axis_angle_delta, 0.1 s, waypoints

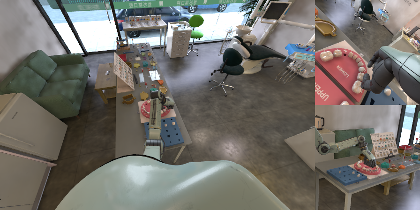R 528 -439 54, 4 6 -100, -15 -99 -7, 13, tips 22 33 129, 23 79 131, 8 52 89, -13 48 79. Base. Head -35 52. Camera 92 -43 835, 51 -35 -78, -57 -82 0

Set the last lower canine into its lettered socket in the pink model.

position: -7.1 5.5 -0.5; rotation: -0.17 0.22 -0.96 5.7; gripper: 1.3; thumb: 0.0 -0.1 0.0; index: 0.0 0.0 0.0; middle: 0.0 0.0 0.0; ring: 0.0 0.0 0.0
base: 0.0 0.0 0.0
head: 0.1 0.0
